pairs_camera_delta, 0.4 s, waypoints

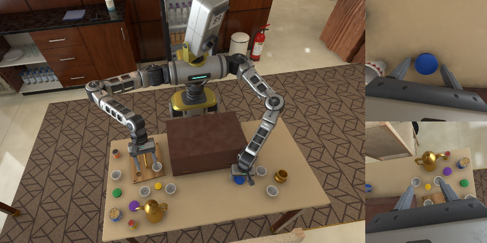R -160 198 946, 16 91 37, -97 22 -12, 65. L 310 308 1137, 5 64 77, -100 2 5, 76. Base. Camera 1105, -5 -64 -77

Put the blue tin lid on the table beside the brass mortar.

R: position x=+0 y=+0 z=+0 | L: position x=+0 y=+4 z=+5 rotation rx=-0.1 ry=+0.0 rz=+0.0 | base forward=-1 left=+0 turn_left=+0.0
